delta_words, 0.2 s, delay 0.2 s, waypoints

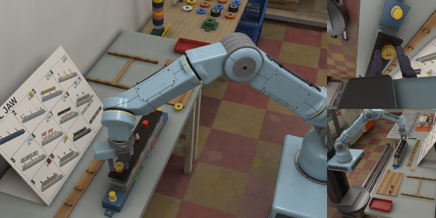R -115 891 779, 0 100 0, -98 0 -21, 29. Base. Camera 1003, 0 66 75, 100 0 0

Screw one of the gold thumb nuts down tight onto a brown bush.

R left 4 near 12 cw 52 close 12 B500500500
